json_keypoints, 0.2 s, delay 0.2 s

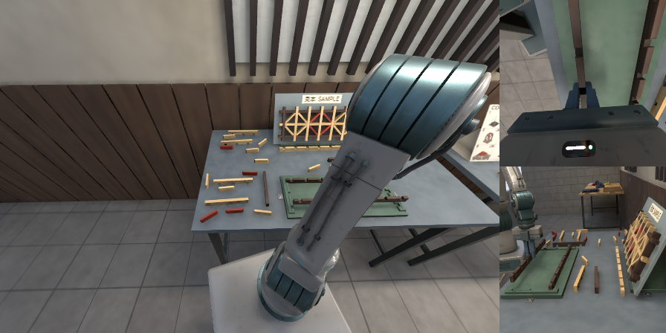R 229 -338 69, 0 0 -100, 97 -26 0, 11. Base. Camera 0 127 622, 66 -19 -73, -28 -96 0
{"arm": {"points": [228.8, -337.9, 188.7, 213.7, -333.9, 68.7, 244.0, -342.0, 68.7]}, "base": [0.0, 0.0, 0.000]}

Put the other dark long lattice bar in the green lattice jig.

{"arm": {"points": [228.9, -336.7, 178.3, 219.1, -334.2, 58.3, 238.8, -339.4, 58.3]}}
